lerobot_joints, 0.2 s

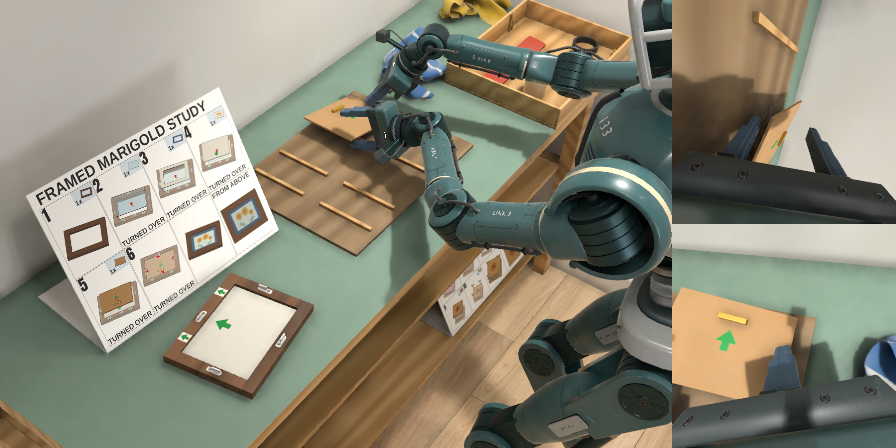R joints 55 27 -43 55 -127 58 -8, 697 -261 829, 54 20 -81, 35 -94 0, 0. L joints 55 -11 -71 51 -16 -55 -13, 660 -107 859, 91 -8 -40, 40 -4 91, 64. Torso joints 372. Base. Camera -117 1327 2073, 36 -64 -67, -85 -52 4
{"right_j1.pos": 54.8, "right_j2.pos": 27.0, "right_j3.pos": -42.8, "right_j4.pos": 54.9, "right_j5.pos": -127.0, "right_j6.pos": 57.7, "right_j7.pos": -7.9, "right_grip.pos": 0, "left_j1.pos": 54.6, "left_j2.pos": -10.6, "left_j3.pos": -71.5, "left_j4.pos": 51.5, "left_j5.pos": -15.6, "left_j6.pos": -54.5, "left_j7.pos": -13.0, "left_grip.pos": 58, "t1.pos": 371.9, "forward.pos": 0.0, "left.pos": 0.0, "turn_left.pos": 0.0}

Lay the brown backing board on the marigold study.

{"right_j1.pos": 54.9, "right_j2.pos": 26.7, "right_j3.pos": -43.0, "right_j4.pos": 54.0, "right_j5.pos": -127.0, "right_j6.pos": 57.6, "right_j7.pos": -8.2, "right_grip.pos": 0, "left_j1.pos": 55.3, "left_j2.pos": -11.8, "left_j3.pos": -71.3, "left_j4.pos": 47.9, "left_j5.pos": -15.7, "left_j6.pos": -52.4, "left_j7.pos": -12.6, "left_grip.pos": 58, "t1.pos": 371.6, "forward.pos": -0.1, "left.pos": 0.1, "turn_left.pos": 0.0}
